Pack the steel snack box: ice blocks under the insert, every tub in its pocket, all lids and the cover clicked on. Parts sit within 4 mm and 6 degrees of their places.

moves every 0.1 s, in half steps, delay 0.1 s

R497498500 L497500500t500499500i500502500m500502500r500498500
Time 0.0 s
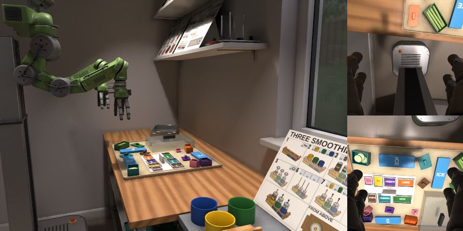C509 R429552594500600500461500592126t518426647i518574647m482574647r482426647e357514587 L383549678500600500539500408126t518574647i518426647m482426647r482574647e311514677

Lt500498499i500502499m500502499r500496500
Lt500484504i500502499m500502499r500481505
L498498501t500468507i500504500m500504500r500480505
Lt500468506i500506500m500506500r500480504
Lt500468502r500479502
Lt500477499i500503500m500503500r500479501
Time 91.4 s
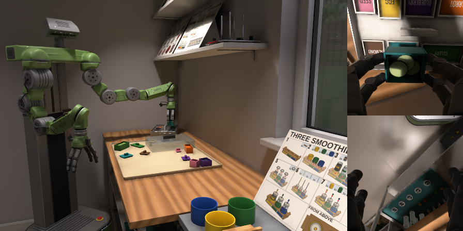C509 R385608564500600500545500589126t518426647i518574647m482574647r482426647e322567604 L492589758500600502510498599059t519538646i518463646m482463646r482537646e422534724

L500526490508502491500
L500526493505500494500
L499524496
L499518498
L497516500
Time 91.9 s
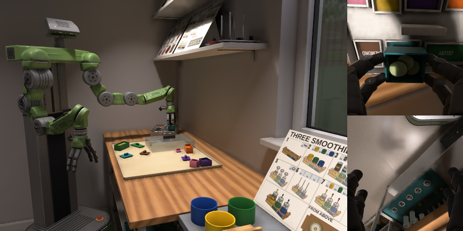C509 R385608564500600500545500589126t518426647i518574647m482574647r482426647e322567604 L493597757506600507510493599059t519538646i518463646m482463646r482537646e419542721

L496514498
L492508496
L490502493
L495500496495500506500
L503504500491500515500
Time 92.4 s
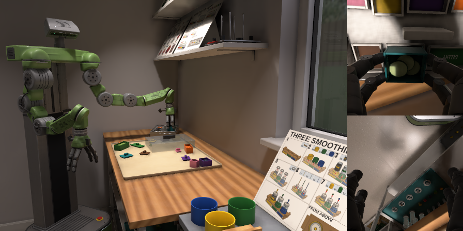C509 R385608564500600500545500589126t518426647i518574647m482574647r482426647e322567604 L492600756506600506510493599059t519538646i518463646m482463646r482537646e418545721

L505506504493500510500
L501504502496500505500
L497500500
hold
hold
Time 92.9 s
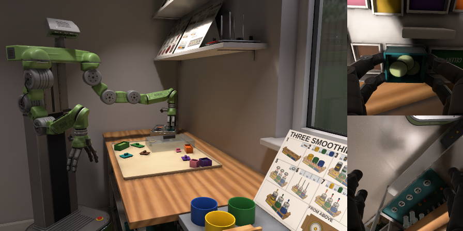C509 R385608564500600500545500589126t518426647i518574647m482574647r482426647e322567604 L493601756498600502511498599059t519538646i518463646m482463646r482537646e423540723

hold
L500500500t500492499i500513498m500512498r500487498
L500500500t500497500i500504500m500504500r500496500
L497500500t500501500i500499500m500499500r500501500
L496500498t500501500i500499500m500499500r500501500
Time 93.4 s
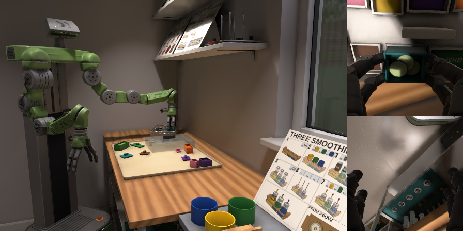C509 R385608564500600500545500589126t518426647i518574647m482574647r482426647e322567604 L493602756498600502511498599060t519538646i518462646m482462646r482538646e423540723

L496498498t500502500i500498500m500498500r500502500
L498492497t500502500i500498500m500498500r500502500
L498474491500496500500t500502500i500498500m500498500r500502500
L497458477500492497500
L500460444500484497500
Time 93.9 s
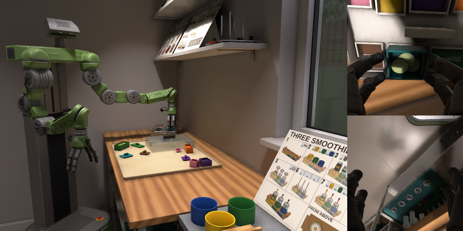C509 R385608564500600500545500589126t518426647i518574647m482574647r482426647e322567604 L493598755499600502509498600066t519541646i518459646m482459646r482541646e423539723

L501470413499474496500
L501480396499468496500
L501488393499466496500
L503490392499466496500
L503490392501466494500
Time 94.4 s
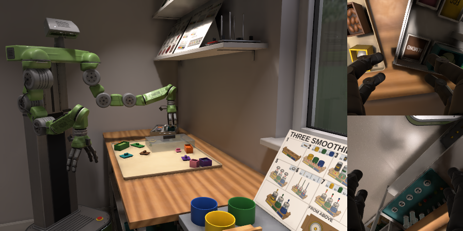C509 R385608564500600500545500589126t518426647i518574647m482574647r482426647e322567604 L494593731503600502483498599066t519542646i518459646m482459646r482541646e419544712

L502492395501466494500
L502492395501468494500
L501490393501468494500
L501490393502468496500e502502450
L504492394502468496500e503496452
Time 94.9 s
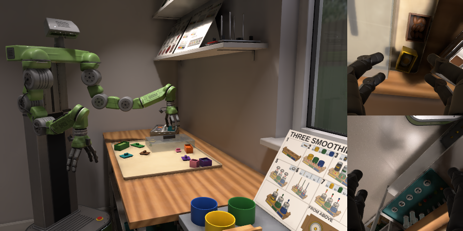C509 R385608564500600500545500589126t518426647i518574647m482574647r482426647e322567604 L495590700507600507451498587066t519542646i518459646m482459646r482541646e416549696

L504492394501466494500
L502494395501466494500
L502494395502468496500
L502496395504468495500
L501500396504468495500
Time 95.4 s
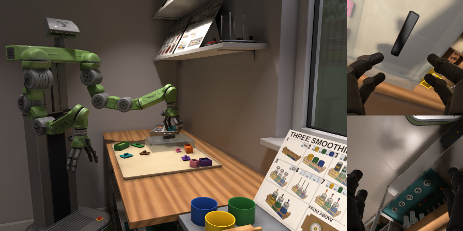C509 R385608564500600500545500589126t518426647i518574647m482574647r482426647e322567604 L497589674508599511429498570066t519542646i518459646m482459646r482541646e418548685

L500504412502472496500
L501506433500480497500
L500504464500490497500
L498500491499496498500
L497498502
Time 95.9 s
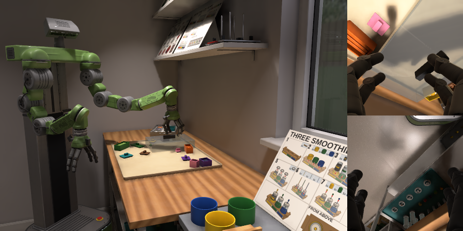C509 R385608564500600500545500589126t518426647i518574647m482574647r482426647e322567604 L497591657509598515417499555066t519542646i518459646m482459646r482541646e421547673

hold
hold
hold
hold
L500498503
hold
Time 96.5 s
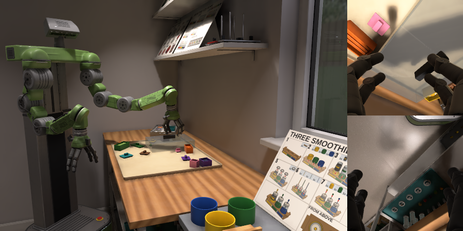C509 R385608564500600500545500589126t518426647i518574647m482574647r482426647e322567604 L497591657509599515417499555066t519542646i518459646m482459646r482541646e421547674

hold
hold
B502498500
B507493500
L497500500 B514485500
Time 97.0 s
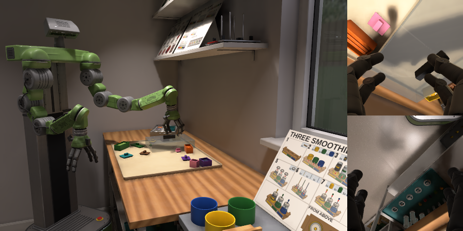C509 R385608564500600500545500589126t518426647i518574647m482574647r482426647e322567603 L497590657509599514417499555066t519542646i518459646m482459646r482541646e421547673

B522477499
B529470499
B535464498
B540459498
B543455499
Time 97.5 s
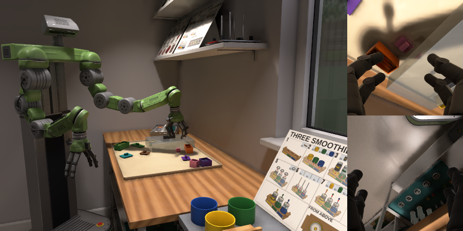C509 R391608543500600500545500589126t518426647i518574647m482574647r482426647e327567586 L504591636509599514417499556066t519542646i518459646m482459646r482541646e427547656

B546452499
B547451498
B547452498
B545453498
B542456499
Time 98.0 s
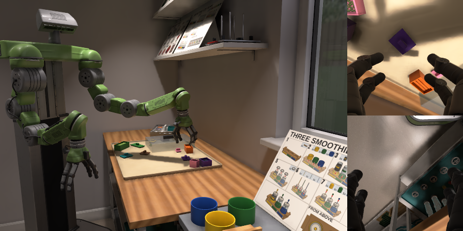C509 R400608509500600500546500589126t518426647i518574647m482574647r482426647e337567553 L514591601509599515417499556066t519542646i518459646m482459646r482541646e437547622

B538460499
B533465499
L496498505500500500500 B527472499
B520479499
B513487499
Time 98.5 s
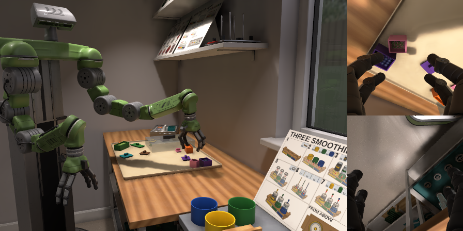C509 R407609483500600500546500589126t518426647i518574647m482574647r482426647e345567526 L521591575509598515417499556066t519542646i518459646m482459646r482541646e445547594

hold
hold
hold
hold
hold
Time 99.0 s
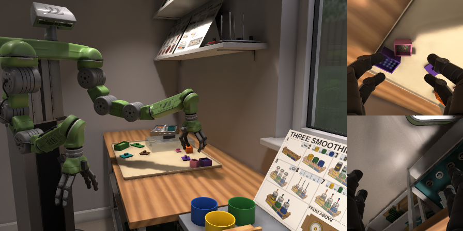C509 R408608481500600500546500589126t518426647i518574647m482574647r482426647e346567522 L522591573509599514417499556066t519542646i518459646m482459646r482541646e446547590

hold
L499498498
hold
hold
hold
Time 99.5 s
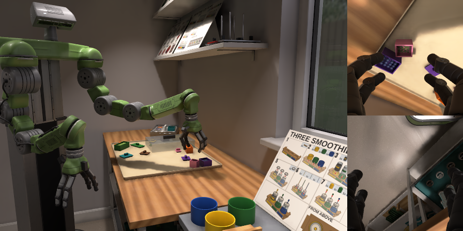C509 R408608481500600500546500589126t518426647i518574647m482574647r482426647e346567521 L522591572509599515417499556066t519542646i518459646m482459646r482541646e446547590

L502510506t500497500i500503500m500503500r500497500
L506520508500498500500t500495500i500505500m500505500r500495500
L507526510t500495500
L507526510500498500500t500495500i500505500m500505500r500495500
L505526509t500495500i500505500m500505500r500495500
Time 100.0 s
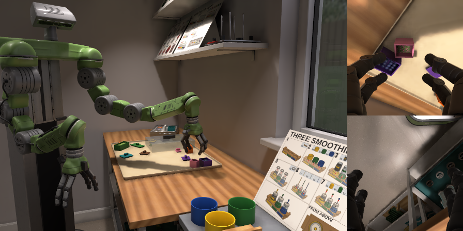C509 R408608481500600500546500589126t518426647i518574647m482574647r482426647e346567521 L524595574508599515417498555058t519537646i518463646m482463646r482537646e447548590

L503528508t500499500i500501500m500502500r500498500
L503534508t500495499i500507499m500507499r500493499
L503538508t500498500i500502500m500502500r500498500
L502532506t500497500i500505500m500505500r500495500
L501522504t500500501i500499501m500499501r500501501
